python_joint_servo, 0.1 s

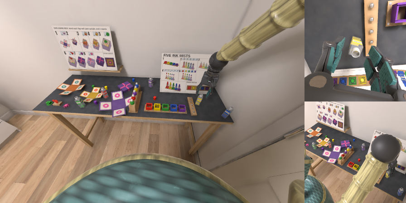R joints 148 7 7 110 -16 -39 29, 702 -213 109, 1 0 -100, 25 97 0, 54. Torso joints 544. Camera 128 16 573, 67 14 -73, 21 -98 0
arm.servo_j([2.578, 0.127, 0.120, 1.920, -0.279, -0.680, 0.501])
arm.gripper.move(0.054)
torso.move(0.544)

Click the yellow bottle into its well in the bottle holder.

arm.servo_j([2.538, 0.121, 0.117, 1.924, -0.288, -0.633, 0.510])
